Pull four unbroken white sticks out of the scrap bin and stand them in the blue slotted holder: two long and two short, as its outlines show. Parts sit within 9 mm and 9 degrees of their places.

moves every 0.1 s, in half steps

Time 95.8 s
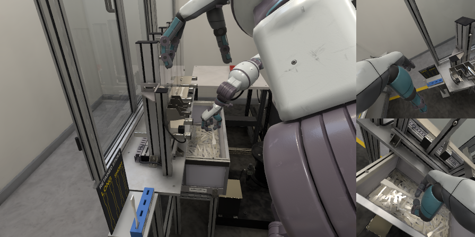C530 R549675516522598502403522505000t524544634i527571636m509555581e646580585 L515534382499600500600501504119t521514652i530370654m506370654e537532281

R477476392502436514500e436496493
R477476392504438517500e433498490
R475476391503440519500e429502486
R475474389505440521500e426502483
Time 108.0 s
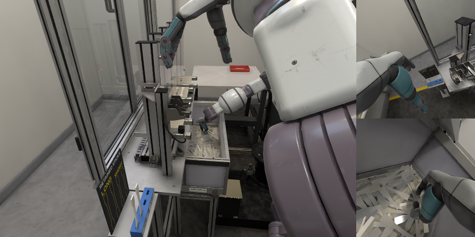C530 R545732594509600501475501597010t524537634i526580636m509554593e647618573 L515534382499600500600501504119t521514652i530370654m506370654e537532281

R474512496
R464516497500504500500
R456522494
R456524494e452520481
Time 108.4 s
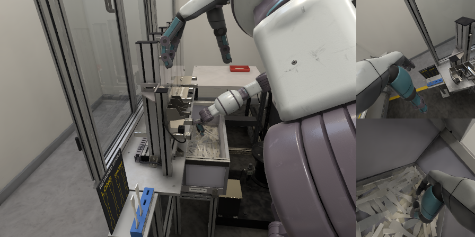C530 R539734594510600501478501597010t524537634i526580636m509554593e641621571 L515534382499600500600501504119t521514652i530370654m506370654e537532281

R463526493502502500500
R468524495
R480522497
R486518498
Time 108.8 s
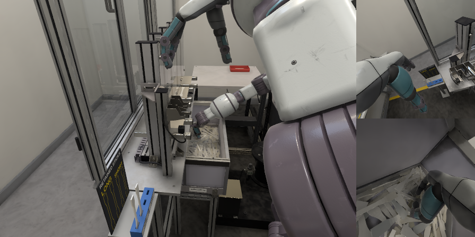C530 R532740593510599501479501598010t524537634i526580636m509554593e633625567 L514534382499600500600501504119t521514652i530370654m506370654e537531281

R492512499
R492508497
hold
hold
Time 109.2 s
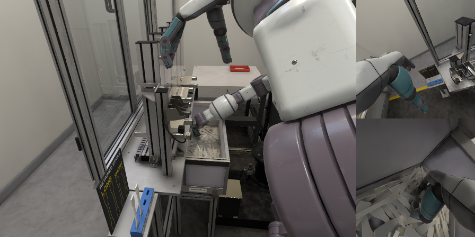C530 R531741592510600502478501598010t524537634i526580636m509554593e632627566 L515534382499600500600501504119t521514652i530370654m506370654e537531281

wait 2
Rt500502500i500498500
Rt500505500i500495500
Ri500495500
Ri500495500
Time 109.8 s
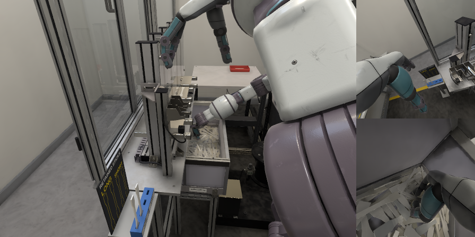C530 R531741592510600502478501598004t524541634i526576636m509554593e632627566 L515534382499600500600501504119t521514652i530370654m506370654e537532281

Rt501502500i501495500
Rt500502500i501495500
Rt500503500i501495500
Rt500500499i500497500
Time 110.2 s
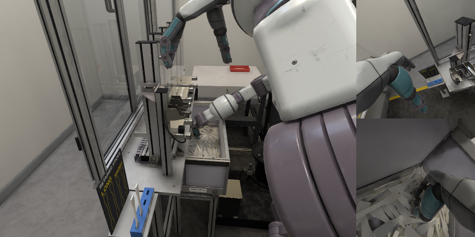C530 R531741592510600502478501598000t524542634i527571636m509554593e632627566 L515534382499600500600501504119t521514652i530370654m506370654e537532281

Rt500501498i500498498m500500499
Rt500502498m500500496
Rt500504499i500497499
Rm500500496
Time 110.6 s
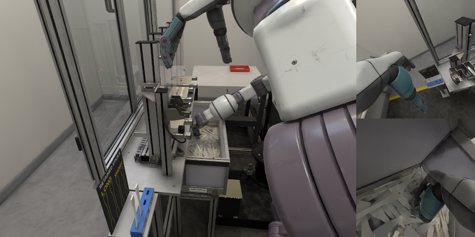C530 R531741592510600502478501598000t524543633i527570635m509554590e632627566 L515534382499600500600501504119t521514652i530370654m506370654e537532281

Rm500500496
Ri501497498m500500496
Rm500500496
hold
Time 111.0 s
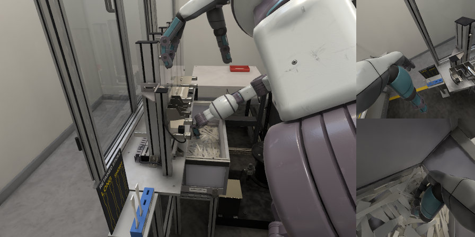C530 R531741592510600502478501598000t524543633i527570635m509554585e632627566 L515534382499600500600501504119t521514652i530370654m506370654e537532281

Rm500501498
R504498501
R508498501
R516494504m500500499
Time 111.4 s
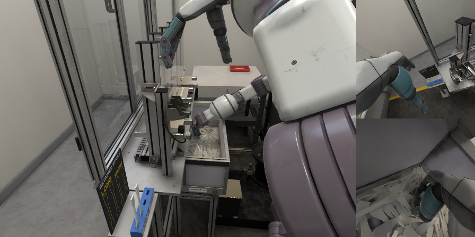C530 R532741592510600502478500598000t524543633i528570635m509555583e632626566 L514534382499600500600501504119t521514652i530370654m506370654e537532281

R523492505
R533488507m500500499
R538488505m500500499
R539484508t501504499i500497499
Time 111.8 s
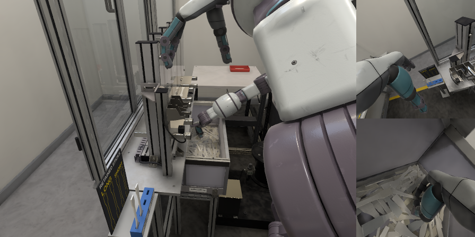C530 R538739594509600502478500598000t524543633i528570635m509555582e638624569 L515534383499600500600501504119t521514652i530370654m506370654e537532281

R538482505e534476519
R536474503
R529464496
R523458491
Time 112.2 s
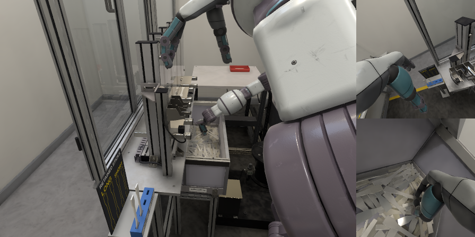C530 R545734594509600502478500598000t524544634i527570636m509555581e645619572 L514534383499600500600501504119t521514652i530370654m506370654e537532281

R518456490
R511464492
R505476493
R503490496
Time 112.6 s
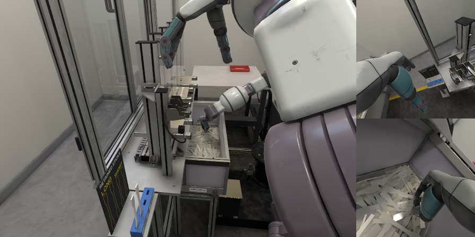C530 R547726592509600502478500598000t524544634i527570636m509555581e650616574 L515534382499600500600501504119t521514652i530370654m506370654e537532281

hold
hold
R500500500
hold
hold
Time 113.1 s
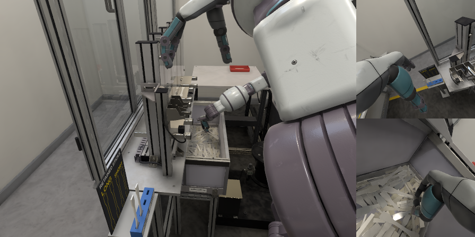C530 R548726592509600502478500598000t524544634i527570636m509555581e650615574 L515534383499600500600501504119t521514652i530370654m506370654e537532281

R505488495
R508472485498500500500
R514448470496494499500e524466516
R517430448494488499500e534456519
